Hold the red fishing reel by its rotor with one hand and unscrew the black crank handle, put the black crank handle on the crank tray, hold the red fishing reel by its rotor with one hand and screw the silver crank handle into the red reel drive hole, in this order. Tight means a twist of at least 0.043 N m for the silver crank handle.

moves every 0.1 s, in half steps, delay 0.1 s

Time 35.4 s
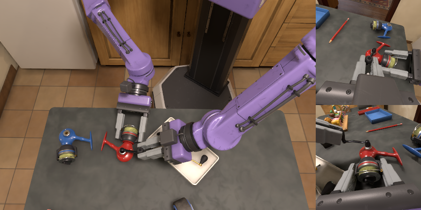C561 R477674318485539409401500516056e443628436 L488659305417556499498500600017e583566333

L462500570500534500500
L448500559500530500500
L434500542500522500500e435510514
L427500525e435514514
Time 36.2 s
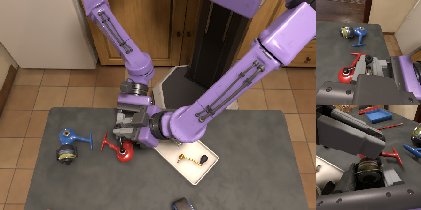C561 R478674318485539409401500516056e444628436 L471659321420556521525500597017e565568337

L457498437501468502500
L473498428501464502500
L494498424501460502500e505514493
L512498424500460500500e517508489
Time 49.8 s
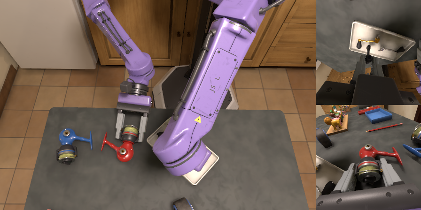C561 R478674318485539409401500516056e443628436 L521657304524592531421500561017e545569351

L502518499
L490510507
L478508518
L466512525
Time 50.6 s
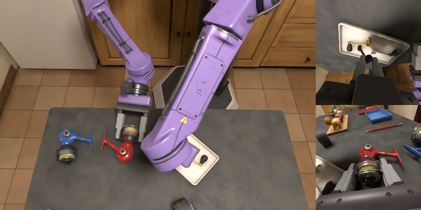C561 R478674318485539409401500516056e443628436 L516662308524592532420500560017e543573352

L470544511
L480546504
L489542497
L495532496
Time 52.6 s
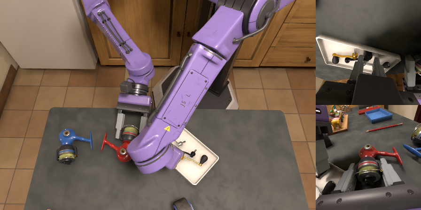C561 R478674318485539409401500516056e443628436 L508672310524591532421499561024e541584350

L487464514514520504500
L484470522517526507500
L485478526520528508500
L484486529521530509500
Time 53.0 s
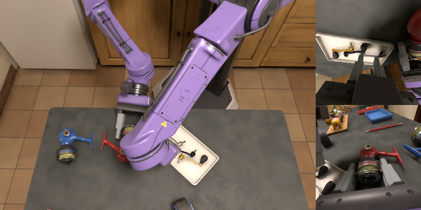C561 R478674318485539409401500516056e443628436 L506666312526589537429492570024e542582350

L484494529523532508500
L484500529523532508500
L484506529523532508500
L486510525517526507500
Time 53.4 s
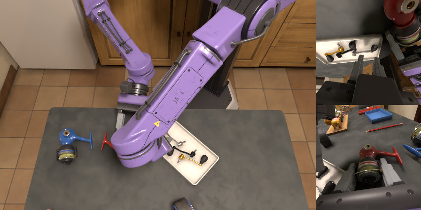C561 R478674318485539409401500516056e443628436 L503665317529586543443480579024e542586349

L490512519514522506500
L493508513
hold
hold
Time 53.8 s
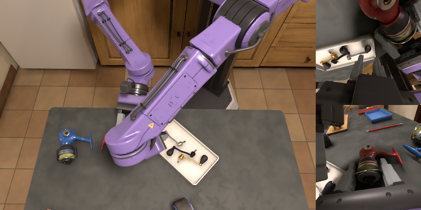C561 R478674318485539409401500516056e443628436 L501666321532583546456470584024e541592349

hold
L500508500
L503516501
L504524503
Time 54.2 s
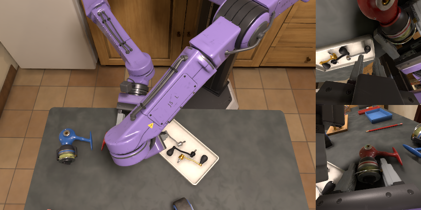C561 R478674318485539409401500516056e443628436 L501667321532583546456470584024e541593349

L505528504500502500500
L506528506
L506524508
L506518508
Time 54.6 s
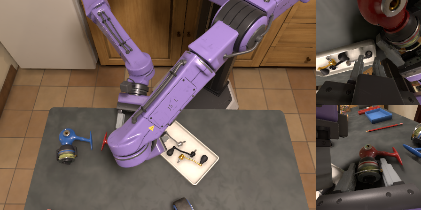C561 R478674318485539409401500516056e443628436 L502672322532583546456470585024e541595349

L504514507
L503508505
hold
hold
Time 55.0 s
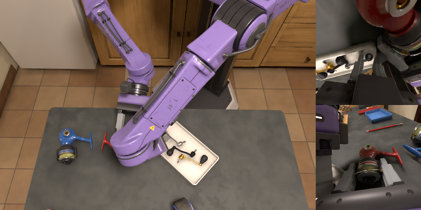C561 R478674318485539409401500516056e443628436 L502674323532583546456470585024e540594350

hold
L500500500500500500476
hold
hold
hold
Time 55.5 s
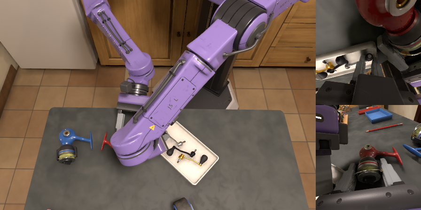C561 R478674318485539409401500516056e443628436 L503674323532583546456470585017e540594350

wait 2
L503488501e495484507
L505476502
L509458500
L513450495499500503500
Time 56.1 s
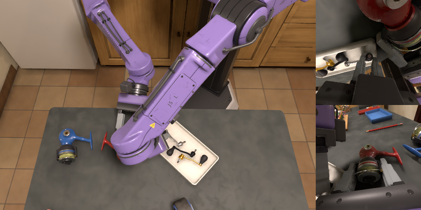C561 R478674318485539409401500516056e443628436 L503672323532583546456470585017e540591351

L518444491498502505500
L520446487497502511500
L519446488494504514500
L514448488492506520500
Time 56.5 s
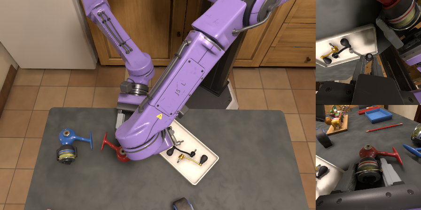C561 R478674318485539409401500516056e443628436 L506662321529585545459469586017e541580352

L508450489489508526500
L502452490487508532500
L493456490487510536500
L485460490487510539500
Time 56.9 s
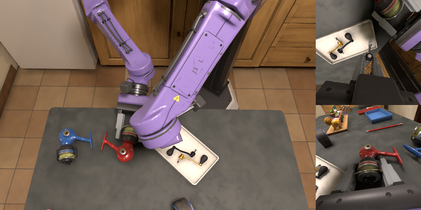C561 R478674318485539409401500516056e443628436 L507653319515591538468468589017e545565355

L479466486487510539500e525446518
L475472484487510539500
L475478482485510540500
L474484485485510540500
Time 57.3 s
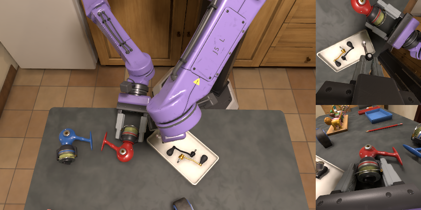C561 R478674318485539409401500516056e443628436 L503648317495595530482469593017e550554358

L476492485485510540500
L476498485485510540500
L476502485485510540500
L477504487485510540500
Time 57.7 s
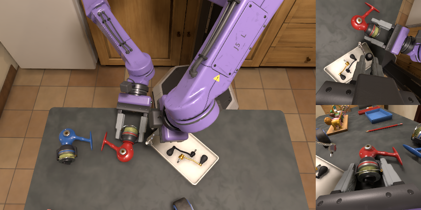C561 R478674318485539409401500516056e443628436 L499646314473593523495475597017e556549357

L479506486485510540500
L480508488487510539500
L478512489487510539500
L477518487485510540500e555524450
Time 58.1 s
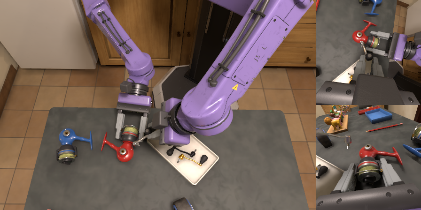C561 R478674318485539409401500516056e443628436 L495648312452586517506484598017e565548352

L478524489485510540500
L480528488485510540500
L485526490488508533500
L488520490490506528500
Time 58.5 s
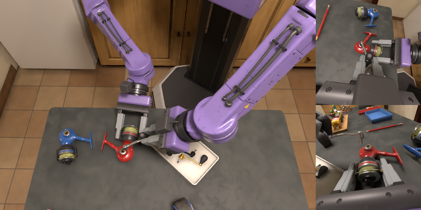C561 R478674318485539409401500516056e443628436 L491652310433573514515495599017e575554342

L493512495
hold
hold
hold
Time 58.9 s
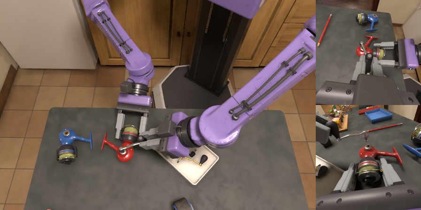C561 R478674318485539409401500516056e443628436 L490654309427567513518500598017e581560336

L502504504
L501506506499500498500
L502508508
L500506509
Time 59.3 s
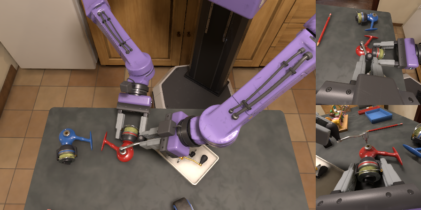C561 R478674318485539409401500516056e443628436 L490655310427567513518500598017e581560336

L501504506
hold
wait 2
L499502498
L501504497
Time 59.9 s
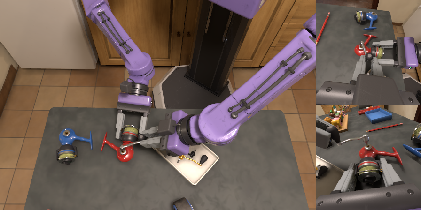C561 R478674318485539409401500516056e443628436 L490656311427568513518500598017e582560336

L501506497
L502506499
L500506500
L500506500
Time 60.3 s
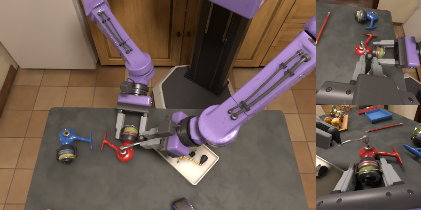C561 R478674318485539409401500516056e443628436 L490656310427568513518500598017e581561335

L498506501
hold
L498506501499500498500
L500506500
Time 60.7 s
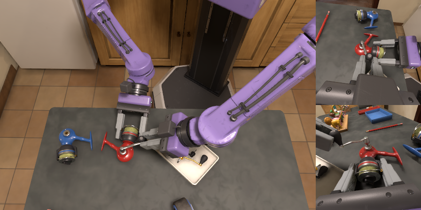C561 R478674318485539409401500516056e443628436 L490658310427567513518500598017e581562335

hold
L500502500
hold
hold
L500502500
